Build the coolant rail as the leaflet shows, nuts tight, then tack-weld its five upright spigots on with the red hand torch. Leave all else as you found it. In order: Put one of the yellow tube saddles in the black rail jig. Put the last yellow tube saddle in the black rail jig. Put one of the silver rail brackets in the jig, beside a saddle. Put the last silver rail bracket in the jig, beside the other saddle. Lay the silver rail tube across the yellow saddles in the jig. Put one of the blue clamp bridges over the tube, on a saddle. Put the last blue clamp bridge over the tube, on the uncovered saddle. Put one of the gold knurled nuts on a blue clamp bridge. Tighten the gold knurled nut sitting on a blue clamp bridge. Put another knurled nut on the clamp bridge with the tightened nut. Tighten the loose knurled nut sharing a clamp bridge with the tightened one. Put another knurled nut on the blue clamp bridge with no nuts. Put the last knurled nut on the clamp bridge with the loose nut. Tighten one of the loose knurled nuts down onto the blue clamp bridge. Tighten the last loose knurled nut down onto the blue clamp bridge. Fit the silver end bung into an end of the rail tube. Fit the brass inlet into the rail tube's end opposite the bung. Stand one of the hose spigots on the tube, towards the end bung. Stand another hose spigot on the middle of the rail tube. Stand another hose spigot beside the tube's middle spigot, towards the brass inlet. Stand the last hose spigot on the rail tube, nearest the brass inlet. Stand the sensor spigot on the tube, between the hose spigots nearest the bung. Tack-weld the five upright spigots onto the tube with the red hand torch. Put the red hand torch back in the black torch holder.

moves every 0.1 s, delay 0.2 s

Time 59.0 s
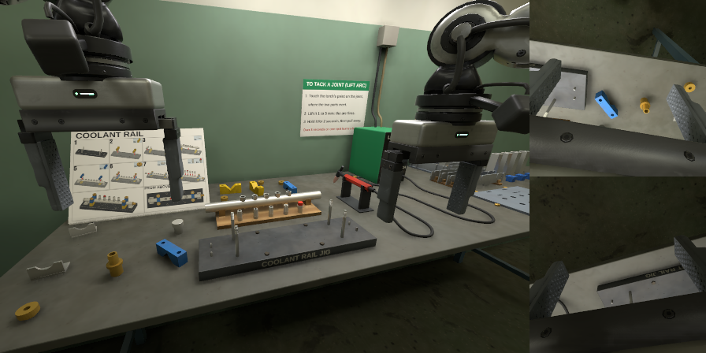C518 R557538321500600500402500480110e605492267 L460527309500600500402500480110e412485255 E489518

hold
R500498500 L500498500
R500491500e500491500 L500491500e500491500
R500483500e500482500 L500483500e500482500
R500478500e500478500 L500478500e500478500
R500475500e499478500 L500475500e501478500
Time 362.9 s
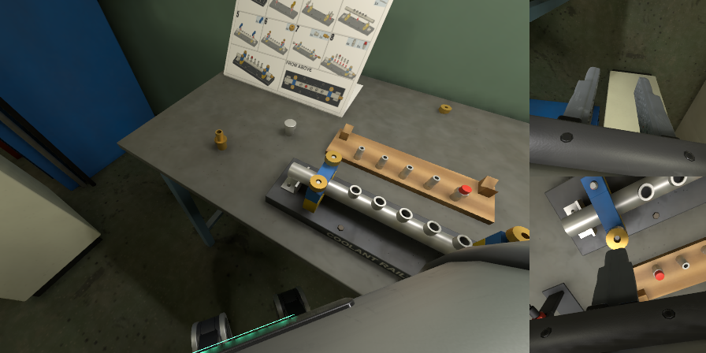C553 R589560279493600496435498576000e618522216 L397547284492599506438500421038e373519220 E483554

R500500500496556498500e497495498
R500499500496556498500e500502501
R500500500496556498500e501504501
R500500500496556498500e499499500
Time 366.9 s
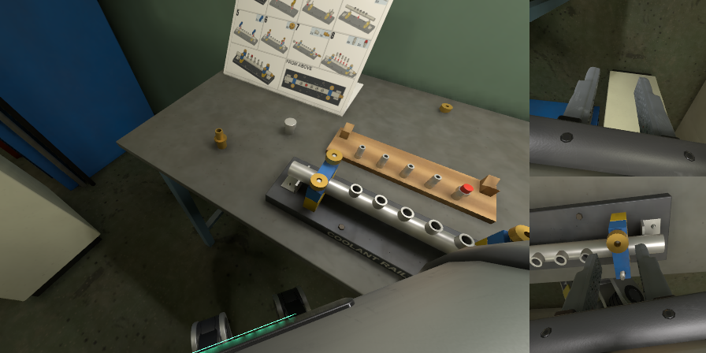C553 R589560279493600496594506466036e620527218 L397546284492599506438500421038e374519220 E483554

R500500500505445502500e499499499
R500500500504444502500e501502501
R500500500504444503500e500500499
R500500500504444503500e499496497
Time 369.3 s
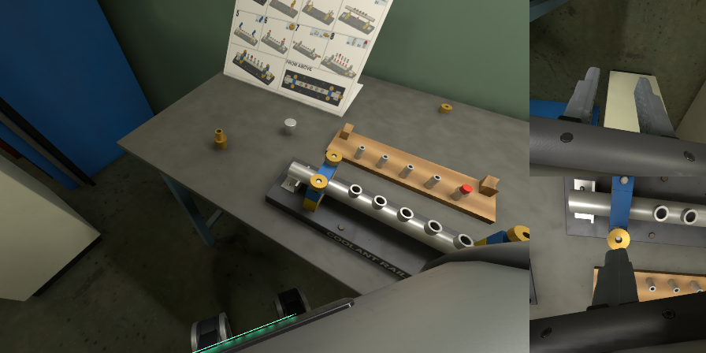C553 R589560279493600495403494522000e620528219 L397546284492599506438500421038e373519220 E483554

R500500500496556498500
R500500500496555497500
R500500500496555497500e494484495
R500500500496556498500e497494497
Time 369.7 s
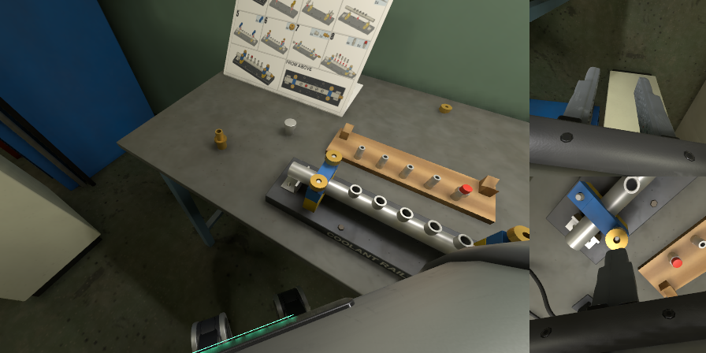C553 R589560279492600496463501593000e618519215 L397546284492599506438500421038e373519220 E483554

R500500500496556498500e500502500
R500500500496556498500e501504501
R500500500496556497500e500500500
R500500500496556497500e500500500
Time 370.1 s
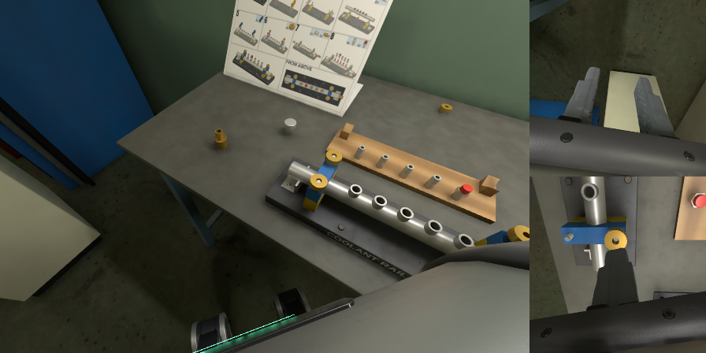C553 R589560279492600495536507593000e616514214 L397546284492599506438500421038e373519220 E483554

R500500500496556498500e499500500
R500500500496555498500e499499500
R500500500495555498500e501501501
R500500500496556498500e499499500
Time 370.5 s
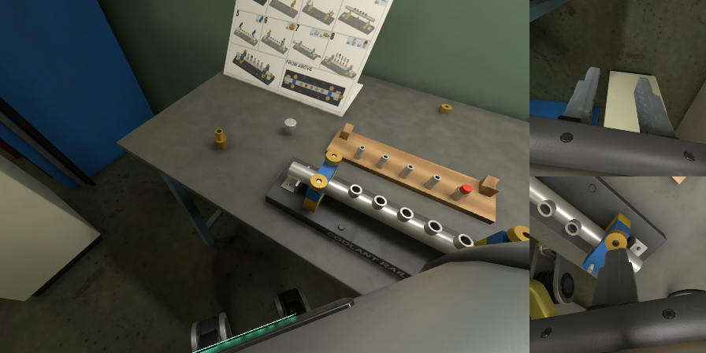C553 R589560279492600496597508523000e616515214 L397546284492599506438500421038e373519220 E483554

R500500500496556497500e499498500
R500500500495556497500e502502501
R499500500495556498500e500498500
R500500500496556498500e499499499
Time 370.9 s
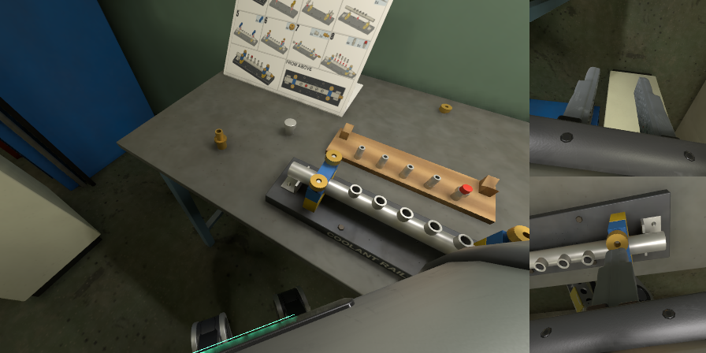C553 R589560279493600496581503441000e616514213 L397546284492599506438500421038e374519220 E483554

R500500500496556497500e501503500
R500500500496555497500e500500501
R500500500495555498500e500498500
R500500500496556498500e497492498
